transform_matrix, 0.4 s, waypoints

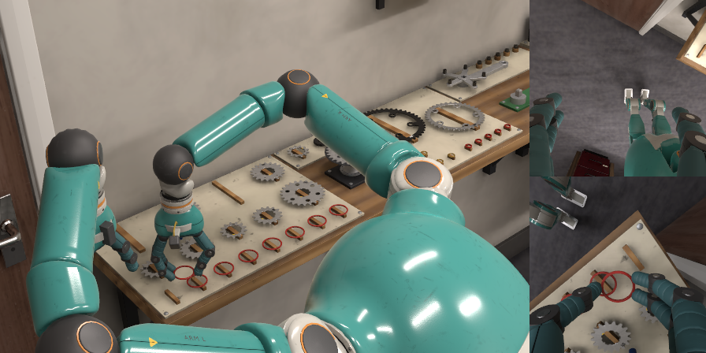R 488 -56 894, 1 1 -100, 85 53 2, 34, tips 0 -27 145, 12 24 146, -12 24 146. L 399 253 1105, 0 0 -100, 0 -100 0, 126, tips 0 75 145, 12 -74 147, -12 -74 147. Base. Camera -331 964 1913, 44 -72 -53, -87 -50 -5
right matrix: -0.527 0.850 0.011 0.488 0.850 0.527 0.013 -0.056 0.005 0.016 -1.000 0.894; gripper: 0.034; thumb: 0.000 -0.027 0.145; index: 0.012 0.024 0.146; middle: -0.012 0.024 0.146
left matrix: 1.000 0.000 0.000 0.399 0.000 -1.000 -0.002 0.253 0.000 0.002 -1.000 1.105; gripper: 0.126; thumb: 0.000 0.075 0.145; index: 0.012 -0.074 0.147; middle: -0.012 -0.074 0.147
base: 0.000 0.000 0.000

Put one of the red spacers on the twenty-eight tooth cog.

right matrix: -0.526 0.850 0.004 0.467 0.850 0.526 0.025 -0.157 0.019 0.016 -1.000 0.898; gripper: 0.019; thumb: 0.000 -0.020 0.144; index: 0.012 0.019 0.145; middle: -0.012 0.020 0.145
left matrix: 1.000 0.000 0.000 0.399 0.000 -1.000 0.000 0.252 0.000 0.000 -1.000 1.105
